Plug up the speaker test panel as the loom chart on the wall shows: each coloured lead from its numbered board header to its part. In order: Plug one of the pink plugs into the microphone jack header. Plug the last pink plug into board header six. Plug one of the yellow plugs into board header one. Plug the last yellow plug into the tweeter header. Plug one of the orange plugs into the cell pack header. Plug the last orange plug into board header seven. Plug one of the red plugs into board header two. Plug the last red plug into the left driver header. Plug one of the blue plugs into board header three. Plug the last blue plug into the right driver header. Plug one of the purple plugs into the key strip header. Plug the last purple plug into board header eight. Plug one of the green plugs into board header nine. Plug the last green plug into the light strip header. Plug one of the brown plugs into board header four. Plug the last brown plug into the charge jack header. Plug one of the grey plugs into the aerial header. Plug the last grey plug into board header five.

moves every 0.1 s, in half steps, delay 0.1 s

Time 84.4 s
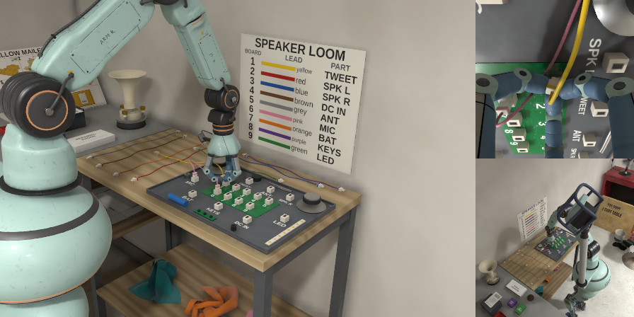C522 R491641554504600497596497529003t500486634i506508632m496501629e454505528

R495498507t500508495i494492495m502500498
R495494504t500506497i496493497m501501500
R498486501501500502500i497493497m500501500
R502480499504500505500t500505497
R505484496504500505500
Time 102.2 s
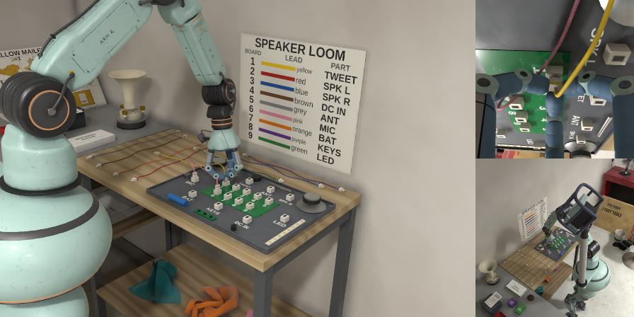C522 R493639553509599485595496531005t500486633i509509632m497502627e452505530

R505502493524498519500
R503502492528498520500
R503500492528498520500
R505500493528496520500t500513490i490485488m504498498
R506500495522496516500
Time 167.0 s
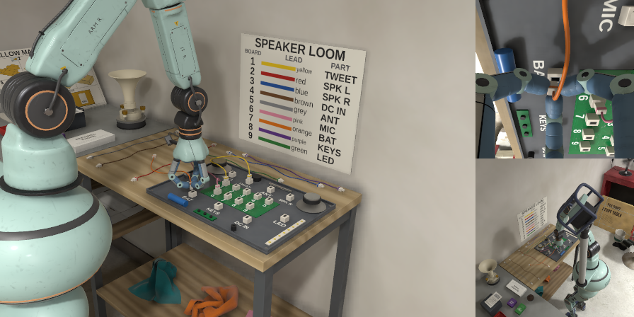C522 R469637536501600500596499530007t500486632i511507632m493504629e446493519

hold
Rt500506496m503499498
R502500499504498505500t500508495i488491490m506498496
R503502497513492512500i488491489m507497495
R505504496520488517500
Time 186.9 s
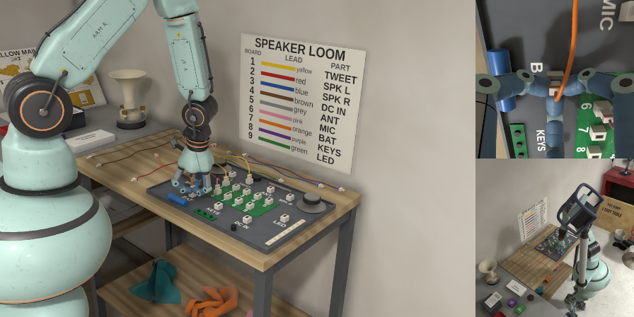C522 R470641535490598515595505530004t500489631i512507631m496503628e454496515

hold
R500500500
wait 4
R500502500t500507496i492492494m504497496
R498504501t500501500i499500500m501500500
R498506501t500498500i502501500m498501500
Rt500496500i503501500m496502500
Rt500495500i503501500
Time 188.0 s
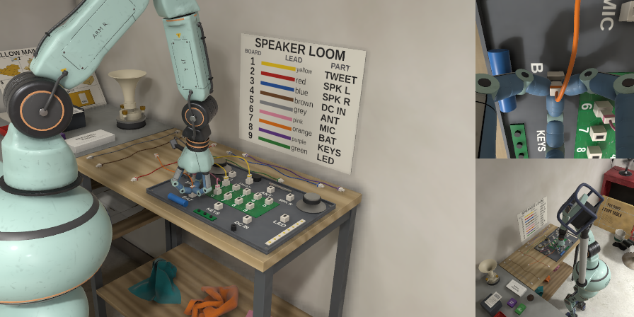C522 R470642535490598515595505530008t500487631i514509632m495503628e454497515

hold
hold
Ri499499499
hold
R500498500i499499500
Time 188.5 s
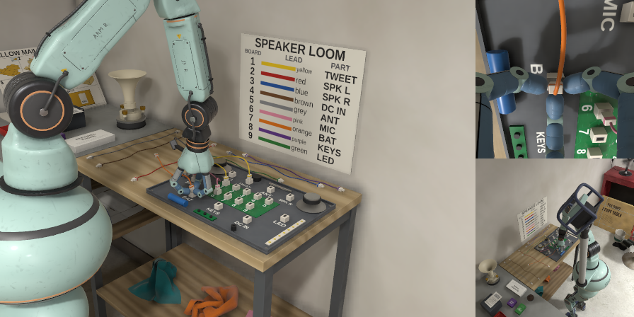C522 R470642535490598515595505530013t500483631i515509631m493505628e454497515

R498496501495500497500
R495494504485500492500
R494492508481502487500
R494492508481502487500
R497494505486500491500m495503502
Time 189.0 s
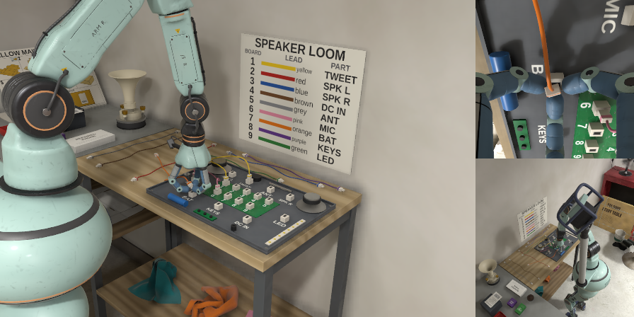C522 R469640536498600503596501529013t500483632i514508632m492505628e449495519

R500498503492500494500t500500501m494503503
Ri501500501m494503503
hold
hold
Rm498501501
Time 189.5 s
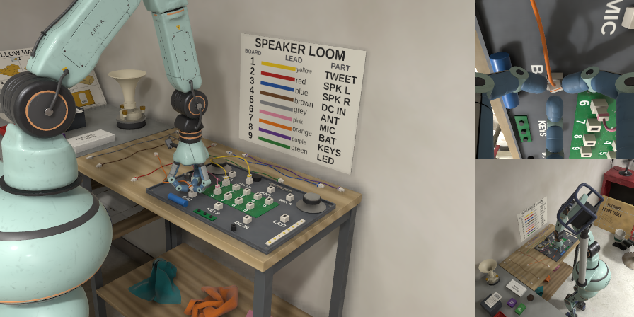C522 R469640536501600500596500529018t500483633i515508633m486508632e447495521

hold
hold
hold
hold
hold
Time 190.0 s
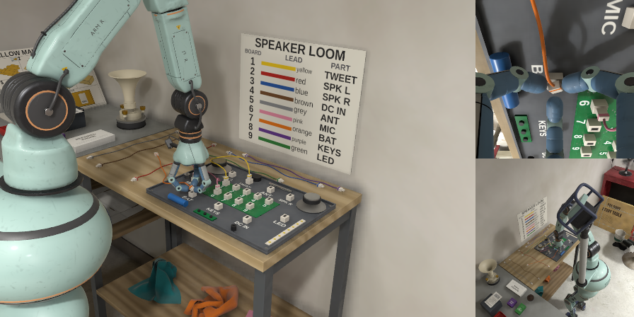C522 R469640536500600500596500529019t500483633i515508633m485509632e447495521

hold
Rt500497500i503502500m497501500
hold
Rt500497500
hold
R500500500500498500500
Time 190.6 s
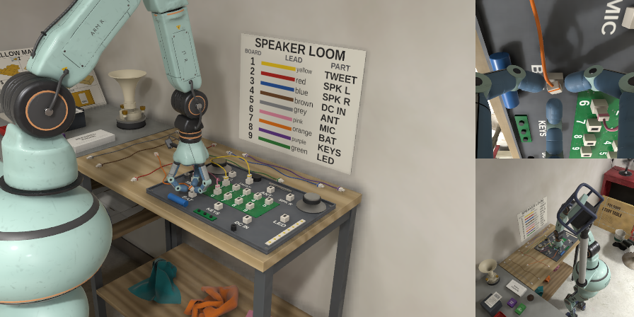C522 R469640536500600500596500529025t500480633i518510633m482510632e447495521

R501500502499486498500
R501500502496476498500
R500500500496472498500
R502498499497470497500
R502498499497472497500
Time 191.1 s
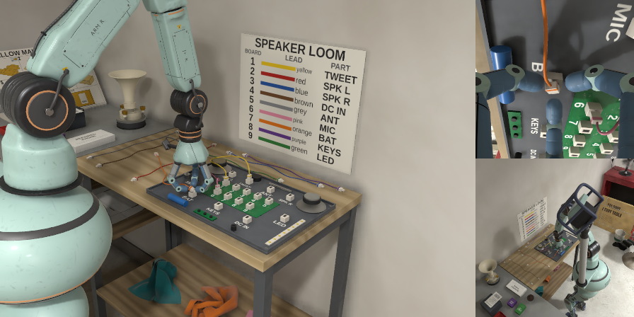C522 R469640536502600498589499546025t500479633i518510633m482510632e447495521

R500500500497476497500
R498500501499486498500
hold
R500500500
hold
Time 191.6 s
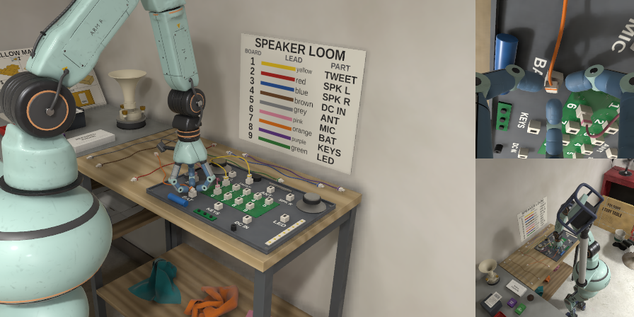C522 R469640536504600497581498558025t500479633i518510633m482510632e446494522

R502502499500498500500
R502506496506496498500
R503508492510498494500
R502506490509498495500
hold
R500500500500500500500
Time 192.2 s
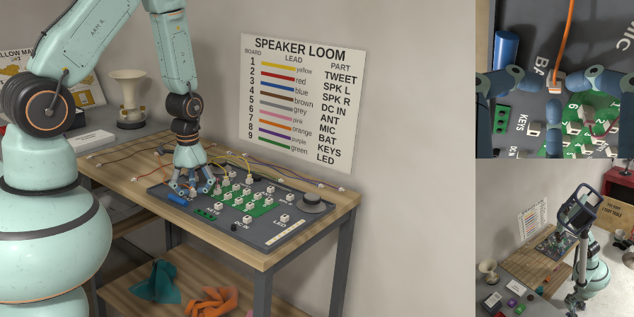C522 R470641535507600503580493560025t500479633i518510633m482510632e447495520

hold
hold
Rt500506500i496498500m504498500
hold
Rt500505500i496498500m504498500
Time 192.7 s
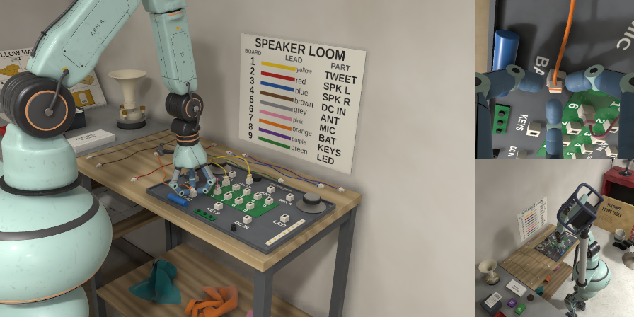C522 R470641535507600502580493560021t500482633i517510633m483509632e447495521

Rt500504500i496497500m504498500
Rt500504500i496497500m504498500
Rt500499500i499500500m504498500
Rt500500499i499499499m501500500
Rt500504497i493496495m505498496
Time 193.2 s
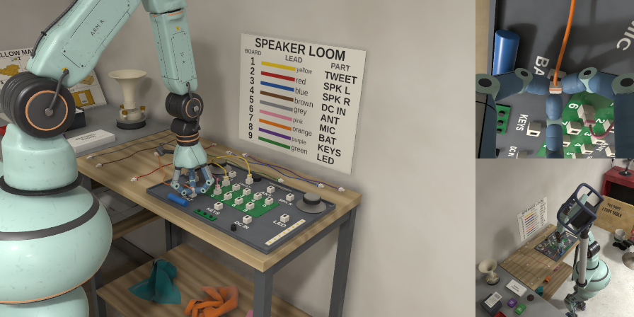C522 R470641535507600502580493560013t500486633i513508634m488506633e447495520

Rt500508495i489493492m508496493
Rt500507496i491494494m507496494
Rt500507496i492493494m505497497
Rm503498499
hold
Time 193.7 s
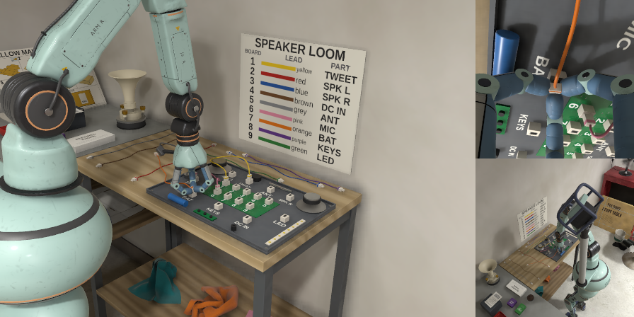C522 R470641535507600502580493560007t500488632i511508632m492505629e447495520

hold
R492492507502512509500
R485486513504522517500
R480490517510530523500t500507495i492491493m503497498
R479496521511536528500i493492494m503498499
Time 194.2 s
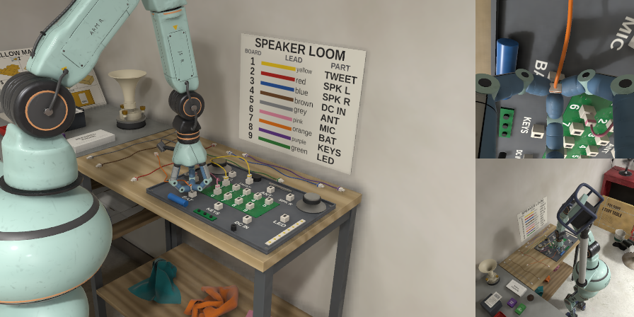C522 R467639537499600504587499550007t500488632i511508632m492505630e447494519

R486508515511532525500t500508495i492491493m504497498
R497518505510524518500t500509494i490490491m505496497
R506514498508514509500t500508494i491490491m504497497
R508506493t500507495i493491493m502498499
R506502492i492491493
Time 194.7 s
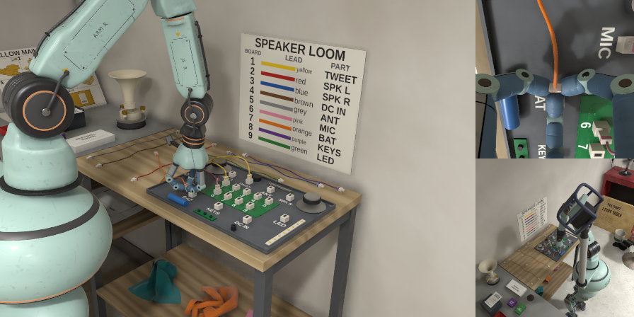C522 R465641539485598514595511530007t500488632i511507632m493504630e453497518

R506502495
R506502495t500509494i491490491m503497498
R506500495t500510493i489490490m504497497
R506500495495500497500i489489490
R506498495492500494500
